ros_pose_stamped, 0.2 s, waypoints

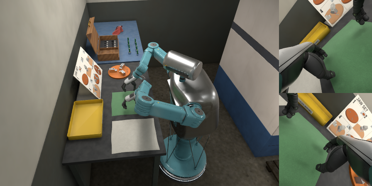R 453 -255 51, 0 0 -100, 100 -1 0, 57, tips 15 11 124, 21 83 125, 4 83 125. L 456 -71 50, 0 0 -100, -100 2 0, 58, tips 15 -10 125, 21 -83 125, 4 -83 125. Base. Camera 487 930 1089, -7 -74 -67, -99 11 -1
right_pose: {position: {x: 0.4528, y: -0.2548, z: 0.0513}, orientation: {x: 0.712, y: 0.702, z: -0.001, w: 0.001}}
right_gripper: {position: 0.0574}
right_thumb: {thumb_x: 0.0152, thumb_y: 0.0105, thumb_z: 0.1240}
right_index: {index_x: 0.0211, index_y: 0.0828, index_z: 0.1252}
right_middle: {middle_x: 0.0041, middle_y: 0.0830, middle_z: 0.1248}
left_pose: {position: {x: 0.4561, y: -0.0714, z: 0.0502}, orientation: {x: -0.700, y: 0.714, z: 0.002, w: 0.000}}
left_gripper: {position: 0.0578}
left_thumb: {thumb_x: 0.0149, thumb_y: -0.0104, thumb_z: 0.1245}
left_index: {index_x: 0.0210, index_y: -0.0833, index_z: 0.1251}
left_middle: {middle_x: 0.0039, middle_y: -0.0832, middle_z: 0.1249}
base: {forward: 0.0000, left: 0.0000, turn_left: 0.000}

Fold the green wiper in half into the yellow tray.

right_pose: {position: {x: 0.4520, y: -0.2540, z: 0.0364}, orientation: {x: 0.712, y: 0.702, z: 0.000, w: 0.001}}
right_gripper: {position: 0.0575}
right_thumb: {thumb_x: 0.0153, thumb_y: 0.0102, thumb_z: 0.1240}
right_index: {index_x: 0.0211, index_y: 0.0830, index_z: 0.1252}
right_middle: {middle_x: 0.0041, middle_y: 0.0831, middle_z: 0.1248}
left_pose: {position: {x: 0.4556, y: -0.0714, z: 0.0350}, orientation: {x: -0.700, y: 0.714, z: 0.000, w: 0.000}}
left_gripper: {position: 0.0582}
left_thumb: {thumb_x: 0.0149, thumb_y: -0.0098, thumb_z: 0.1245}
left_index: {index_x: 0.0210, index_y: -0.0835, index_z: 0.1251}
left_middle: {middle_x: 0.0039, middle_y: -0.0834, middle_z: 0.1249}
base: {forward: -0.0001, left: 0.0000, turn_left: 0.000}
